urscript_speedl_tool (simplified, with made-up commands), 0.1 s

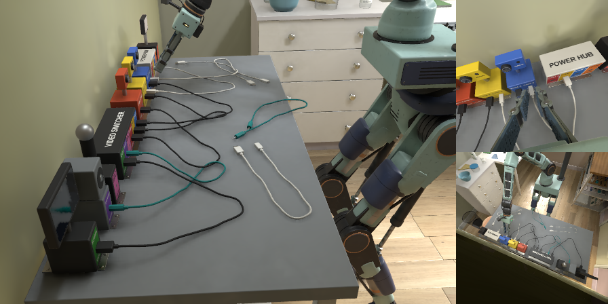R -211 433 1244, -57 82 -2, -3 1 100, 18. Base. Camera 1313, -1 51 86, 100 2 0

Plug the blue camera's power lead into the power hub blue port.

speedl(in_tool([-0.029, 0.181, -0.072, 0.10, 0.00, -0.14]), a=5)
rq_move(215)
set_base([0.000, 0.000, 0.00])
